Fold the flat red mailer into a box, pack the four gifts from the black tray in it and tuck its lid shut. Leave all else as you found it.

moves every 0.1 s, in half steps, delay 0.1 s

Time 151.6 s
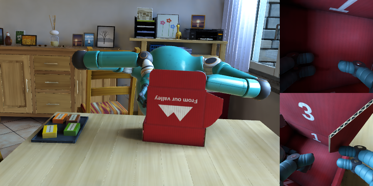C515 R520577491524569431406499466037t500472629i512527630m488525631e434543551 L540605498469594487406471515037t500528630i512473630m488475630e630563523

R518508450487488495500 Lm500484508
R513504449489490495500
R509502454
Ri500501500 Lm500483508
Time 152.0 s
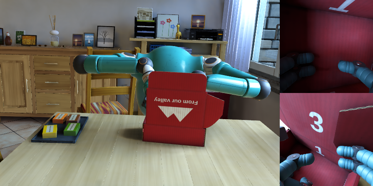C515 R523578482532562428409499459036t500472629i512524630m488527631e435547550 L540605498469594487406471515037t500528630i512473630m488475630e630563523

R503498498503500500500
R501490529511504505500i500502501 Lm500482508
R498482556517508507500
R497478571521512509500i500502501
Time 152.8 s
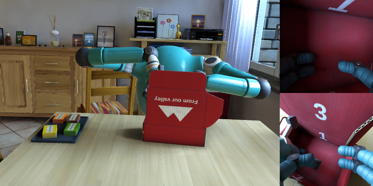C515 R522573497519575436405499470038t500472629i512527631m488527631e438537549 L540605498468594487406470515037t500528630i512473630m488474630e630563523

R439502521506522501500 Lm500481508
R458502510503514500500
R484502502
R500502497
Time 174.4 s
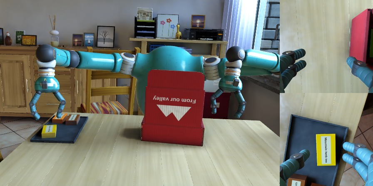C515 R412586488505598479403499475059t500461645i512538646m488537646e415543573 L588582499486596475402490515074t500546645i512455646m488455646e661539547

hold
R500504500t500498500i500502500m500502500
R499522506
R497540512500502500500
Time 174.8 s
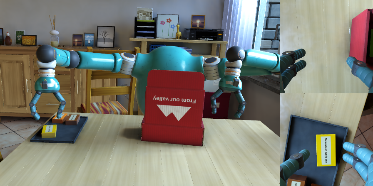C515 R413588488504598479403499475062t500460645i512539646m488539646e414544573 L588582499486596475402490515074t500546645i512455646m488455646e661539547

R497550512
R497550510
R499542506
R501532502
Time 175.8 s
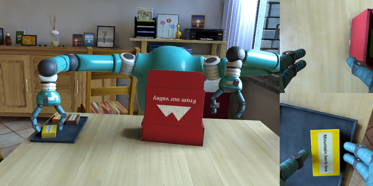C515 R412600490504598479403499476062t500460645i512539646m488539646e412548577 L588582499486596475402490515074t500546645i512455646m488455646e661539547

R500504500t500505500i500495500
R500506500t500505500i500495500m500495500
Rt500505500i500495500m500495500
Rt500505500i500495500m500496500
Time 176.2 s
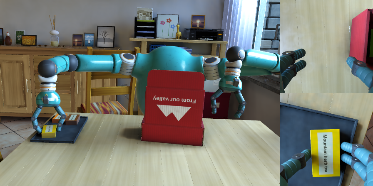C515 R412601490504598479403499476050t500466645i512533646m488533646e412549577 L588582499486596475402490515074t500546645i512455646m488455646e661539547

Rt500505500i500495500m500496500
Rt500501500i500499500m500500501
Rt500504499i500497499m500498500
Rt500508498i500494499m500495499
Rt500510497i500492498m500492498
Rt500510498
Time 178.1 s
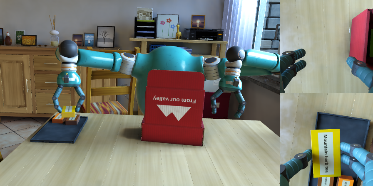C515 R436582497502598479401499484045t500469645i512531647m488531646e412540578 L588582499486596475402490515074t500546645i512455646m488455646e661539547

R603498527500510500500
R601496528502510499500e514492478
R603496527502510499500
R602498526502510499500
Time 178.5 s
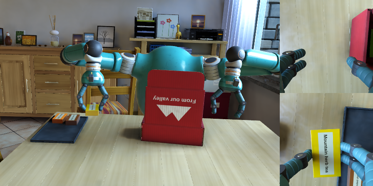C515 R458581503501598479400499491045t500469645i512531647m488531646e415539573 L588582499486596475402490515074t500546645i512455646m488455646e661538547

R600498527500508500500
R600496527499508498500
R601496528502510499500
R603496527502510499500
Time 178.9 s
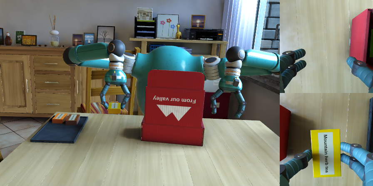C515 R480581509500598478400499498045t500469645i512531647m488531646e423539562 L588582499487596475402490515074t500546645i512455646m488455646e661539547

R602498526500510500500e556490445
R599498518500510500500e566486445
R596498507500510500500
R590500482502508499500
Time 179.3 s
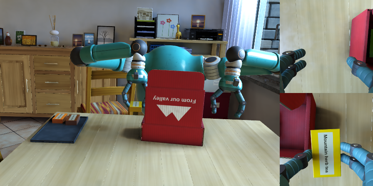C515 R502580513498598479400499505045t500469645i512531647m488531646e437537550 L588582499487596476402490515074t500546645i512455646m488455646e661539547

R585496454499508498500
R576504441499508498500
R567512440500508500500
R548530451500506500500
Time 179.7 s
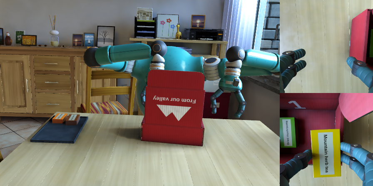C515 R518580505497598479401499511045t500469645i512531647m488531646e451537542 L588582499486596475402490515074t500546645i512455646m488455646e661539547

R527550466
R509564479499502498500
R500568486
R499562491
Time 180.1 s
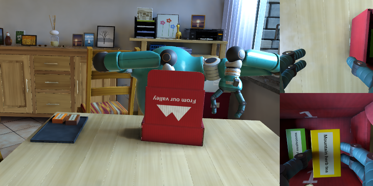C515 R525590497496598480401499514045t500469645i512531647m488531646e460542539 L588582499486596475402490515074t500546645i512455646m488455646e661539547

R499550496
R500532497
R500520500
R500510500
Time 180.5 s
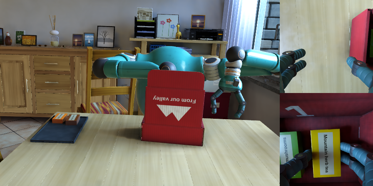C515 R525601496496598480401499514045t500469645i512531647m488531646e459548538 L588582499486596475402490515074t500546645i512455646m488455646e661539547

hold
hold
hold
R500498500t500505499i500496499m500496499
R500494500t500501500i500499500m500499500
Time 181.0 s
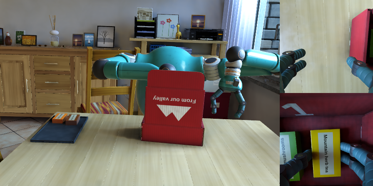C515 R525602496496598479401499514045t500469645i512531647m488531646e459549538 L588582499486596475402490515074t500546645i512455646m488455646e661539547

R500486503t500498500i500502500m500502500
R501472504t500497500i500503500m500503500
R500444507t500497500i500504500m500504500
R500422510t500493500i500508500m500507500
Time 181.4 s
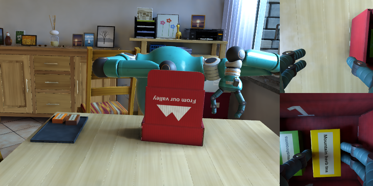C515 R525595497497598479401499514051t500465645i512534647m488534646e459545538 L588582499486596475402490515074t500546645i512455646m488455646e661539547

R488420514498504501500t500485500i500515500m500515500
R473430517498512501500t500479500i500521500m500521500
R448456520500522503500t500483500m500517500
R427480522500530503500e447478526
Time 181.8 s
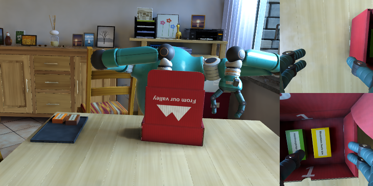C515 R519581500494598479403499523090t500446646i512553647m488553647e455538541 L588582499486596475402490515074t500546645i512455646m488455646e661539547

R414498524498536504500e438488530
R408502526498538504500
R408504526498538504500
R407504525498536504500e440484543
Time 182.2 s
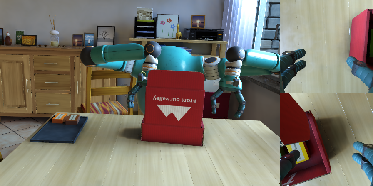C515 R500581506486597479412497548097t500442646i512556647m488556647e441536548 L588582499486596475402490515074t500546645i512455646m488455646e661539547

R407502525498536504500e438472551
R407502525498538504500
R410502525498538504500
R409504523498538504500
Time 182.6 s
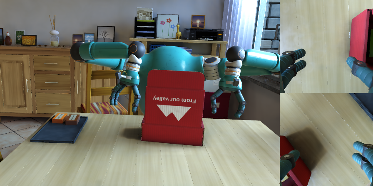C515 R482581510479596482427497568097t500442646i512556647m488556647e431533556 L588581499486596475402490515074t500546645i512455646m488455646e661539547

R409502523498538504500
R407502525498538504500
R409502523498538504500
R409504523498536504500
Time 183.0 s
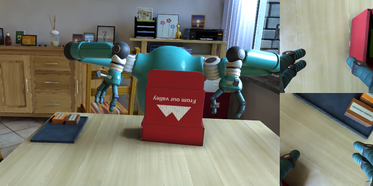C515 R462582516473595487449497586097t500442646i512556647m488556647e420533567 L588582499486596475402490515074t500546645i512455646m488455646e661539547

R409502523498536504500e466492559
R408502526498538504500
R411506524495538503500
R416510520498534504500
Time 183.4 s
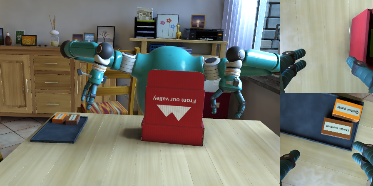C515 R442582521468594494475498597097t500442646i512556647m488556647e413532580 L588582499486596475402490515074t500546645i512455646m488455646e661539547

R436518517500526503500
R459522512500516503500
R479516505498508501500
hold
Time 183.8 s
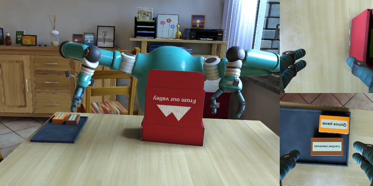C515 R429586525466594498492499600097t500442646i512557647m488556647e409533588 L588582499486596475402490515074t500546645i512455646m488455646e661539547

hold
hold
hold
R501522502500502500500t500498500i500502500m500502500
R502542503500504500500
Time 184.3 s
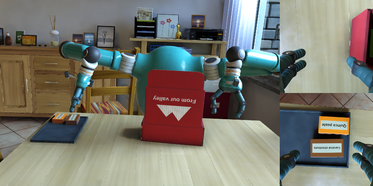C515 R429587524466594498492499600097t500442646i512557647m488556647e409534588 L588582499486596475402490515074t500546645i512455646m488455646e661539547

R502552503500504500500
R501550502500504500500
R500542500
R500530500
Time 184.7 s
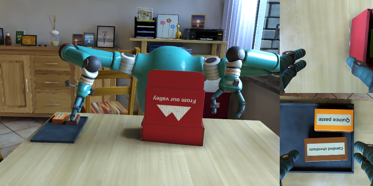C515 R429598525465594499495499600100t500440646i512558647m488558647e408537587 L588582499486596475402490515074t500546645i512455646m488455646e661539547

R500516500
hold
R500500500
hold
Rt500506500i500497500m500496500
R500502500i500496500
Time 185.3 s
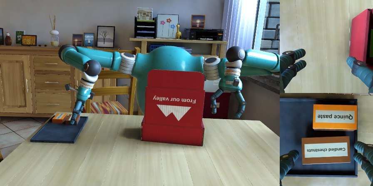C515 R429600525465594499495499600099t500442646i512558647m488557647e408538587 L588582499486596475402490515074t500546645i512455646m488455646e661539547

R500504500t500505500i500496500m500495500
R500506500i500496500m500495500
R500506500i500496500
R500506500t500501500i500496500m500494501
Rt500502500i500496500m500494501
Rt500503500i500495500
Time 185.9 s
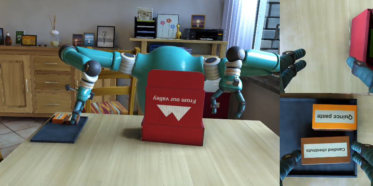C515 R429601525465594500495498600088t500447646i512550647m488555646e408538587 L588582499486596475402490515074t500546645i512455646m488455646e661539547

Rt500503500i500495500
Rt500498500i500501500
Ri500501500
Rt500499500i500499500m500499501
Rt500505500i500496500m500496501
Rt500509500i500493500m500492501
Rt500511500i500492500m500490501
Ri500491500m500489501
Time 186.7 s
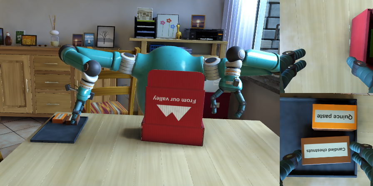C515 R429601525465594500495498600085t500449646i512549647m488555646e408538587 L588582499486596475402490515074t500546645i512455646m488455646e661539547

Ri500490500m500489501
Ri500489500
Rt500508500
Rt500509500
hold
R500502497
R500486497
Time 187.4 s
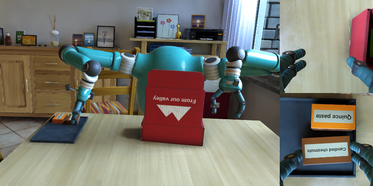C515 R429601525465594500495498600083t500450646i512549647m488552647e409538587 L588582499486596475402490515074t500546645i512455646m488455646e661539547

R500464497t500509500i500487500
R502436499t500510500m500495500e501474509
R509420499498496501500
R534430496500488500500
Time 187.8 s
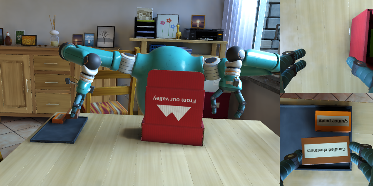C515 R430589525465594498494500600082t500450646i512548647m488549647e409534588 L588581499486596475402490515074t500546645i512455646m488455646e661539547

R561452493500478500500
R586474490501470502500
R602488488500464500500
R608496487500462500500
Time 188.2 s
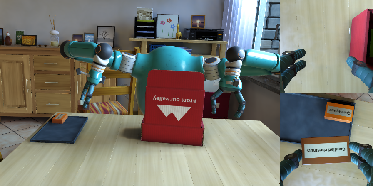C515 R445582523466594493477499597082t500450646i512548647m488549647e412532582 L588582499486596475402490515074t500546645i512455646m488455646e661539547

R608498487500462500500e537492439
R608496487500462500500
R608496489500462500500
R608498489502460499500
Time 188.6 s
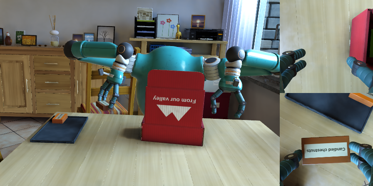C515 R468581520469594483450499587082t500450646i512548647m488549647e420531568 L588582499487596475402490515074t500546645i512455646m488455646e661539547

R607496488500460497500e559480445
R606496486499462498500e563474450
R607496485500462500500e569482448
R606498480502462499500
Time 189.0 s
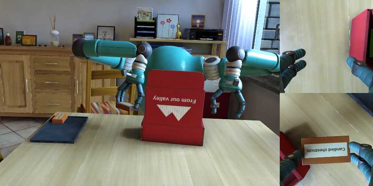C515 R492581517475594475427499569082t500450646i512548647m488549647e433529556 L588582499487596475402490515074t500546645i512455646m488455646e661539547

R601496472499462498500
R592498457499462498500
R586498441499462498500
R584500432500462500500
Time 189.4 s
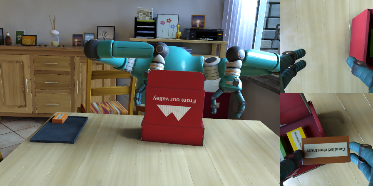C515 R515580508484594469409499542082t500450646i512548647m488549647e452529544 L588582499487596475402490515074t500546645i512455646m488455646e661539547

R580502430500462500500
R570508433499464498500
R560518440499470498500
R536540454499480498500e531520488
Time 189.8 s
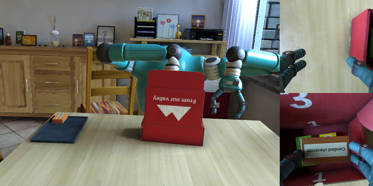C515 R531582494493594466402498518082t500450646i512548647m488549647e466533539 L588582499487596475402490515074t500546645i512455646m488455646e661539547

R518558470499490498500
R504558482
R499552491
R497534495
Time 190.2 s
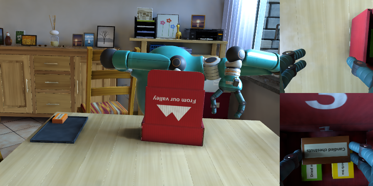C515 R534594489494594466401499513082t500450646i512548647m488549647e468538537 L588582499486596475402490515074t500546645i512455646m488455646e661539547

R499522498
R500510500
hold
hold
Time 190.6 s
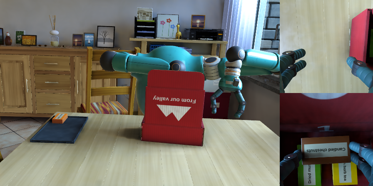C515 R534596489494594465401499513082t500450646i512548647m488549647e468540537 L588582499486596475402490515074t500546645i512455646m488455646e661538547

R498504501t500508500i500492500m500497500
R498500501t500503500i500497500m500499500
R500490503t500499500i500501500m500501500
R499476506t500498500i500502500m500502500
R499448513t500497500i500503500m500503500
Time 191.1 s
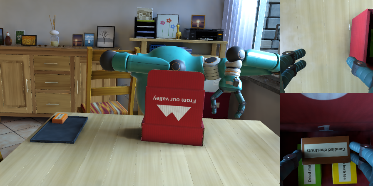C515 R534595489494594466401499513085t500448646i512550647m488550647e468539537 L588582499486596475402490515074t500546645i512455646m488455646e661539547

R496428522500504500500t500496500i500504500m500504500
R489434543502510499500t500495500i500506500m500505500
R479456564502518499500
R469478584502526499500
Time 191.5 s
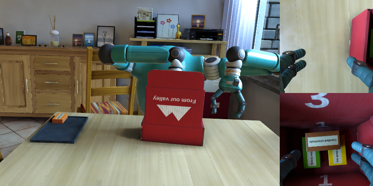C515 R532582496494594466402500518094t500444646i512554647m488555647e466532539 L588582499486596475402490515074t500546645i512455646m488455646e661538547

R461494594503530498500
R452500588503532498500
R441502576503534498500e450484523
R424502552504534499500e439490529
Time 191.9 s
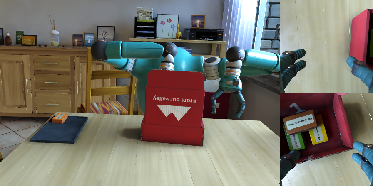C515 R523580515488594469408502539096t500442646i512556647m488556647e457529542 L588582499486596475402490515074t500546645i512455646m488455646e661538547

R409502531504532499500e425498536
R398502516503532498500
R393502512503532498500
R394504510503532498500
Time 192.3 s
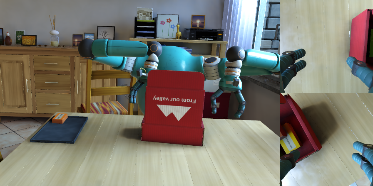C515 R503580521483595474420502561096t500442646i512556647m488556647e442528550 L588582499486596475402490515074t500546645i512455646m488455646e661538547

R394504510503534498500
R394502510503534498500
R394502510504532499500
R393502508503532498500e445500574
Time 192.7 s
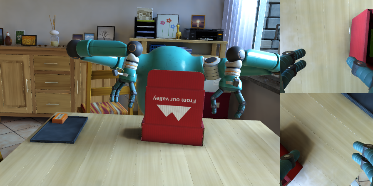C515 R476581524479596482440502580096t500442646i512556647m488556647e422530567 L588582499486596475402490515074t500546645i512455646m488455646e661539547

R393502508502532499500e450494578
R394502510502532499500
R394502510502532499500
R393504508503532498500
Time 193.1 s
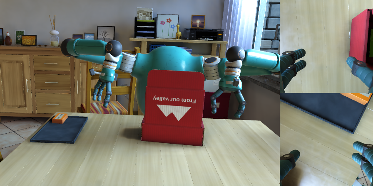C515 R456582526478597488458502591096t500442646i512556647m488556647e414530579 L588581499486596475402490515074t500546645i512455646m488455646e661539547

R393502508503532498500
R393502508502532499500
R394502510502532499500
R397504507502530499500
